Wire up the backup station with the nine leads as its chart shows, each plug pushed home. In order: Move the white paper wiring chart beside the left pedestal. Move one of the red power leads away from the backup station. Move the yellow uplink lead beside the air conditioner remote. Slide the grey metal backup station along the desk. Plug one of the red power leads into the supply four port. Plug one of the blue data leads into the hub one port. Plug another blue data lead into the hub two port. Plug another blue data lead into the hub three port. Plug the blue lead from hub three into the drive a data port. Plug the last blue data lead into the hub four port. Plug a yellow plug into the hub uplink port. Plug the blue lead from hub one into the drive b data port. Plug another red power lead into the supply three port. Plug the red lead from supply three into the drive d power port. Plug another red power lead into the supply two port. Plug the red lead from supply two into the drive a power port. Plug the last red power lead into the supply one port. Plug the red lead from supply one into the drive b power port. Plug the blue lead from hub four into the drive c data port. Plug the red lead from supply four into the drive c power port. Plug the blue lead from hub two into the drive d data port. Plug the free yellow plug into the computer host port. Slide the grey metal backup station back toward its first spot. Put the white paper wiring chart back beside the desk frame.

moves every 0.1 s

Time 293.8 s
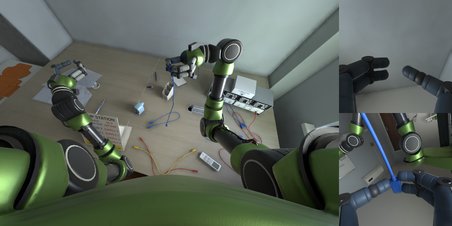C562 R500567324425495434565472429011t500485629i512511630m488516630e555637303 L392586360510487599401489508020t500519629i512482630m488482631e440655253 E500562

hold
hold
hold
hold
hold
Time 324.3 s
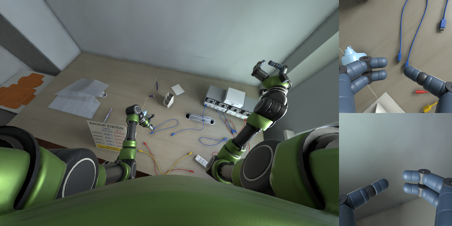C562 R608586363489487599401511491021t500481629i512519631m488519631e562655255 L462715341520593531551517416025t500521629i512479630m488480631e445655254 E500562

L497559503483499503500
L495551500486499505500
L494541498490499506500
L495525498
L497510498498500502500
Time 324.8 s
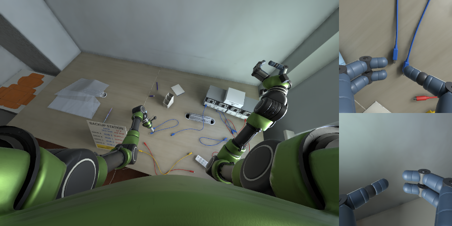C562 R608586362489487599401511491021t500481629i512519631m488519631e562655254 L460739341514599509551500414025t500521629i512479630m488480631e445652271 E500562

hold
hold
hold
L501511499
L501522500
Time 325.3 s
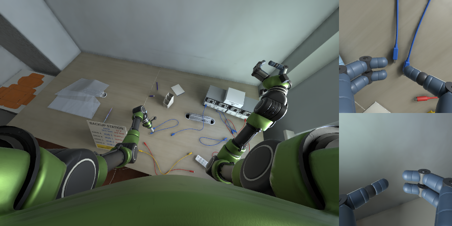C562 R608586362489487599401511491021t500481629i512519631m488519631e562655255 L460741341513599508551500414025t500521629i512479630m488480631e445652273 E500562

L501528500
L500527500500501500500
L500523499
L500518499
L500513498
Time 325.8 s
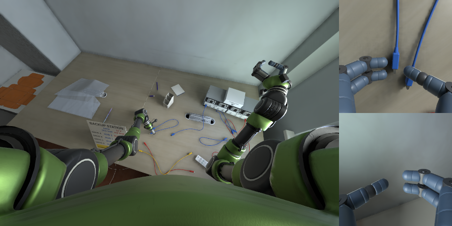C562 R608586362489487599401511491021t500481629i512519631m488519631e562655254 L460753341514599508550500414025t500521629i512479630m488480631e445648281 E500562

L500509498
L499505499
L499502499
hold
hold
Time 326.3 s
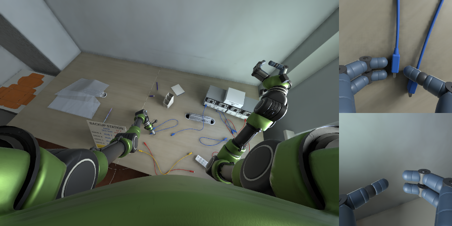C562 R608586362489487599401511491021t500481629i512519631m488519631e562655254 L460756341514599508550500414025t500521629i512479630m488480631e445647284 E500562

Lt500496500i500504500m500504500
Li500505500m500505500
Lt500496500m500505500
Lt500496500i500505500m500505500
Lt500496500i500505500m500505500
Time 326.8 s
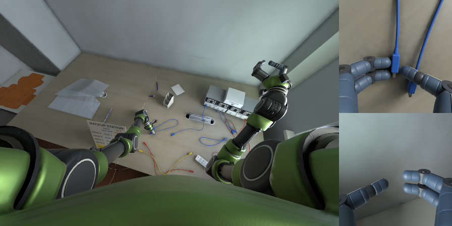C562 R608586362489487599401511491021t500481629i512519631m488519631e562655254 L460756341514599508550500414015t500517629i512484630m488485631e445647284 E500562

Lt500496500i500505500m500505500
Lt500496500i500505500m500505500
Lt500496500i500505500m500505500
Lt500501500i500499500m500505500
Lt500499499i500501499m500501499
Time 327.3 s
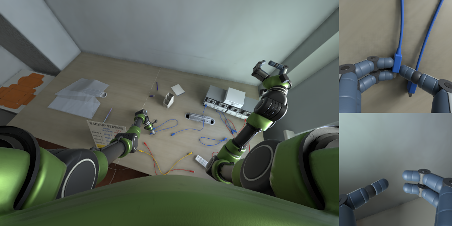C562 R608586362489487599401511491021t500481629i512519631m488519631e562655254 L460756341514599508550500414006t500513630i512489631m488491632e445647284 E500562

Lt500496497i500503498m500502498
Lt500493496i500505497m500503497
hold
Li500505498
Li500505498
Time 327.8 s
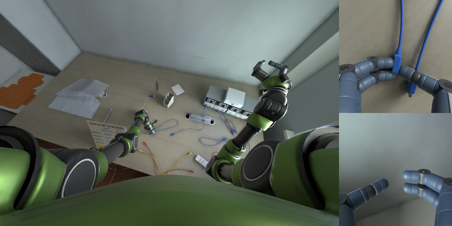C562 R608586362489487599401511491021t500481629i512519631m488519631e562655254 L460756341514599508550500414005t500512628i512489630m488491630e445647284 E500562

hold
hold
R493497497502496507500t500498500i500501500m500501500 L500493499
R485495495504491515500 L500485500
R477493494505485522500 L500472500501500500500
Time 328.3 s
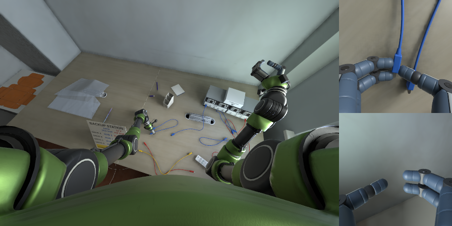C562 R605585362484483597401500484024t500479629i512520631m488520631e561655254 L460753341513599508550500414005t500512628i512489631m488491630e445648281 E500562

R472492494505480525500i500501500m500501500 L500462500503500498500
R469493496504475526500 L499452498509501496500
R466493498503471526500 L499446497516503492500
R464494500501468524500 L498442495524506489500
R463494500501465520500 L498439494530508486500
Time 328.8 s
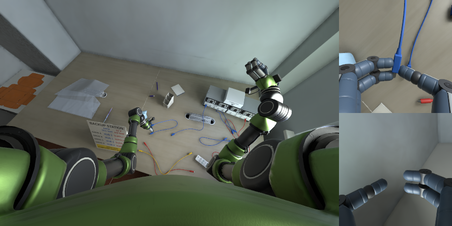C562 R590582361456467584423465446025t500479629i512520631m488520631e563655255 L460730341524593528547515413005t500512628i512489631m488491630e445654260 E500562

R463492500501462515500 L498434494534511485500
R465490499503460511500 L498430495537513485500
R469488496505459507500 L498427496539514487500
R473486494508459505500 L498426496539515489500
R477484491511460503500 L498425495540515492500
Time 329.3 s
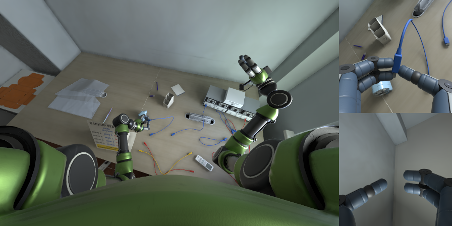C562 R574577359422453542475462411025t500479629i512521631m488520631e571652266 L460697340550558565536554424005t500512628i512489631m488491630e448655236 E500562

R479483489513460503500 L498424495540516495500
R481482487514461504500 L498425494541516498500
R481482487514461506500 L498426495541516501500
R480484488512461508500 L497429494540516503500
R477486490510461508500 L497430495540516506500
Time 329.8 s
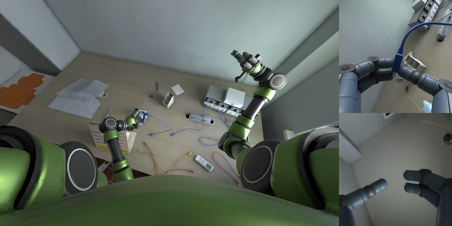C562 R566571353418444487529480407025t500479629i512521631m488520631e579645283 L460666339566518573522588458005t500512628i512490631m488491630e454653228 E500562

R475489492506462508500 L497433495540516508500
R473492493503464507500 L497436495539516510500
R474495495500469505500 L497439495538515512500
R476496495498474504500 L497441495538515513500
R484498496498484502500 L498443495537514515500t500497499
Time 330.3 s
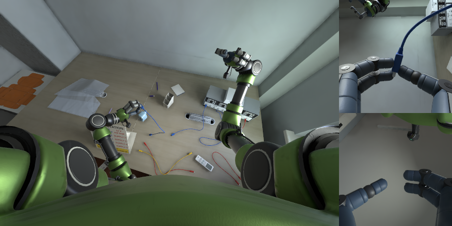C562 R556567349443437447574489434025t500479629i512520631m488520631e574640295 L460637336582492556501599513005t500512628i512490630m488491630e453654232 E500562

L498445494536514516500m500503498
L499447495536513517500i500503498m500503499
L499449495535513517500t500497499
L501453496533513517500
L504456497530513516500
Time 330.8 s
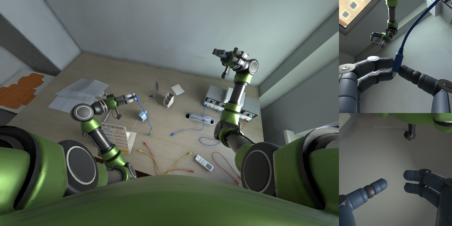C562 R554567349447436444579489439025t500479629i512520631m488520631e573639297 L459613334595492532485575564005t500512629i512490630m488491631e446656246 E500562

R499499499 L510460498525514513500
L517463499519515510500
L523467500513516507500
L528468500510516505500
L531469501508516504500
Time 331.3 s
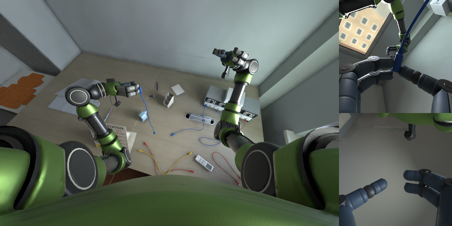C562 R554567349447437444578488439025t500479629i512520631m488520631e573639296 L469596334600502505495550587005t500512629i512490630m488491631e437653264 E500562

L533468502508516503500
L538468503508517503500
L543467504507518502500
L550466505507519501500
L554466506506520500500t500496498i500504498m500504498
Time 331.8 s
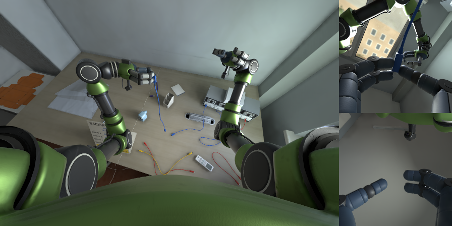C562 R554567349447436444578488439025t500479629i512520631m488520631e573639296 L488581335597507477518540590005t500512629i512490630m488491631e438646286 E500562

L558465506505519500500m500504497
L559465506504517499500t500495497
L560465506504515499500i500505497m500504497
L559466506503513498500
L558468506502512498500t500495498
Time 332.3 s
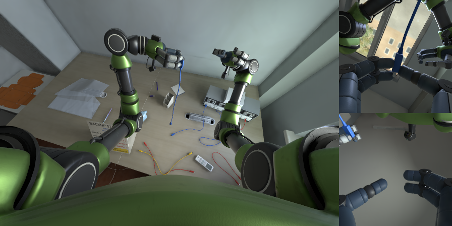C562 R554567348447436444578489439025t500479629i512520631m488520631e573640296 L515566338588508453542534584005t500512628i512490630m488491630e452632307 E500562

L556470506501510498500
L552474506500508499500
L548479505498507500500
L541487504496506501500
L534494503494505501500
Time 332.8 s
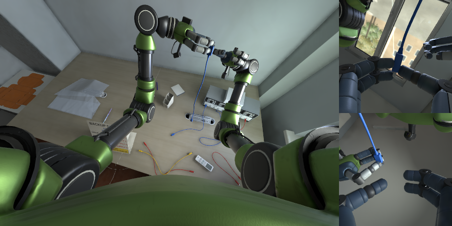C562 R554567348447436444578489439025t500479629i512520631m488520631e573640296 L537557341580507441553536577005t500512629i512490630m488491630e467620316 E500562

L528499503493505502500
L525500502493505502500t500497499i500503499m500503499
L524500502494505502500
L523499501494504502500
L516499500
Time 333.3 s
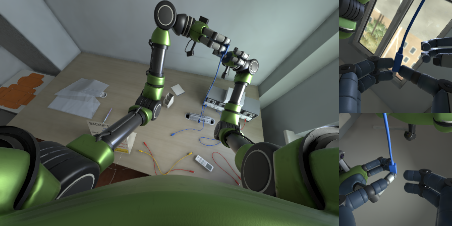C562 R554567348447436444578489439025t500479629i512520631m488520631e573640296 L549557343575502434558545568005t500512629i512490631m488491631e475614317 E500562

L507499499498501501500
hold
hold
hold
hold
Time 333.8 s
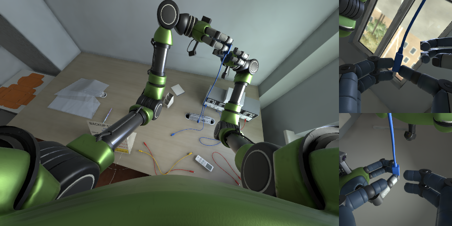C562 R554567348447436444578489439025t500479629i512520631m488520631e573640296 L550557343575502434558546567005t500512629i512490631m488491631e477614317 E500562

hold
R499499498 L498499498
R498499498 L497499498
hold
hold
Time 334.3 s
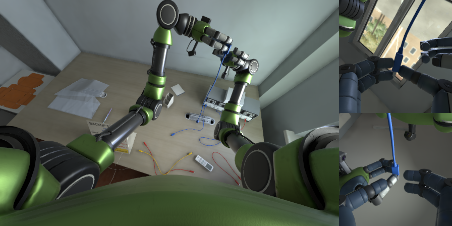C562 R554567348447436444578489439025t500479629i512520631m488520631e573640296 L550557343575502434558546567005t500512629i512490631m488491631e476614317 E500562

hold
hold
hold
hold
hold
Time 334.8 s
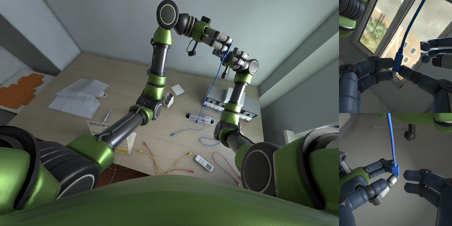C562 R554567348447436444578489439025t500479629i512520631m488520631e573640296 L550557343575502434558546567005t500512629i512490631m488491631e476614317 E500562

hold
B500499504
B498499515
B494498529
L497499498 B491496543
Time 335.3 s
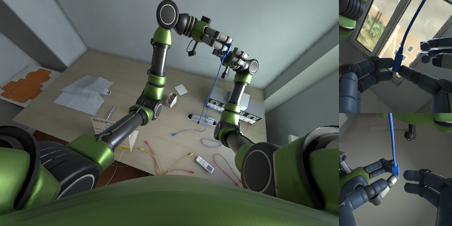C562 R554567348447436444578488439025t500479629i512521631m488520631e573640294 L550557342575502434558547567005t500512629i512490631m488491631e477614317 E500562

B489495555
R498499496501499500500 B487494563
B486494569
B486494572
R499499499 B487494571
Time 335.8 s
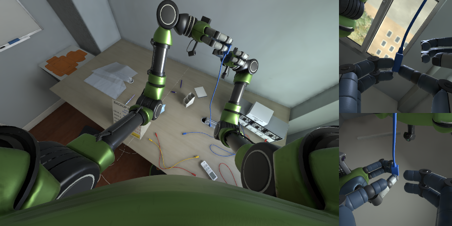C562 R554567348448437443579489440025t500479629i512520631m488520631e574639295 L550557343575502434558546567005t500512629i512490631m488491631e479614318 E500562

B487493567
B488494561
B490496552
B492497540
B495498526
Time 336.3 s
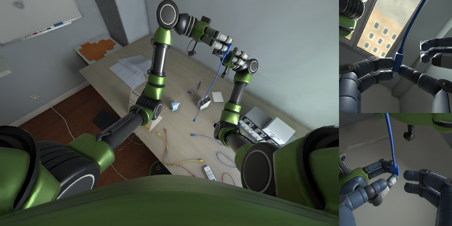C562 R554567348448437443579489440025t500479629i512520631m488520631e574639296 L550556343575502434558546567005t500512629i512490631m488491631e477614318 E500562

hold
hold
hold
hold
hold
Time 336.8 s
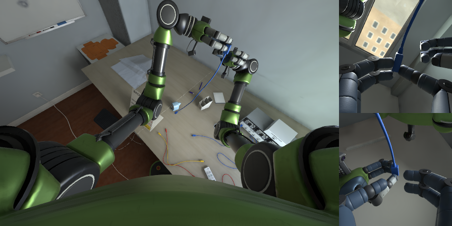C562 R554567348448437443579489440025t500479629i512520631m488520631e572639296 L550557343575502434558546567005t500512629i512490631m488491631e476614317 E500562

hold
hold
hold
hold
hold
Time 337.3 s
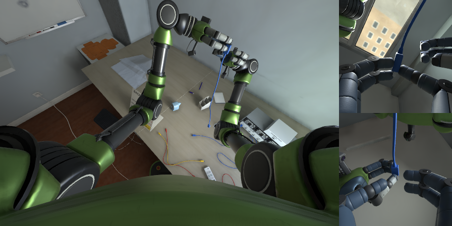C562 R554567348448437443579489440025t500479629i512520631m488520631e573639296 L550557343575502434558546567005t500512629i512490631m488491631e476614317 E500562

hold
hold
hold
R498502498 L498502498
R498508498e500508501 L498508498e500508501
